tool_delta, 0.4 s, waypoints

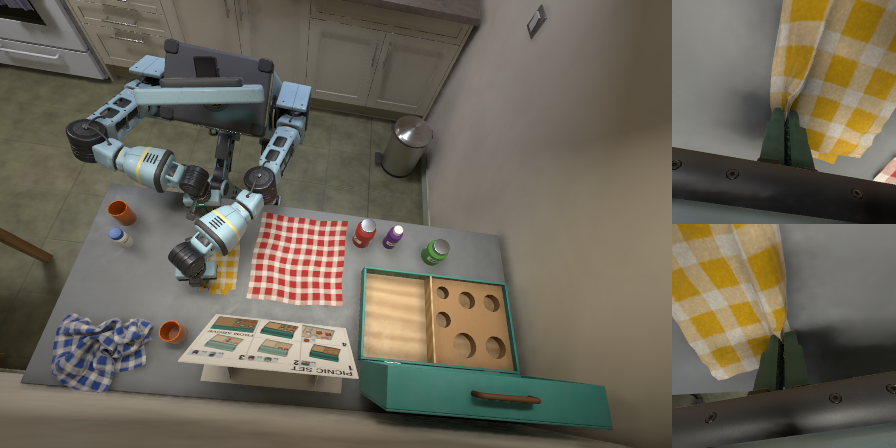R -312 1094 541, 0 100 -1, -100 0 -8, 4. L -289 1097 295, 0 100 0, 100 0 8, 3. Base. Camera 1111, 12 90 43, 99 -13 0

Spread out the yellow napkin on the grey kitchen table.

R500502505499499500510 L499499504500501500511 B500500500
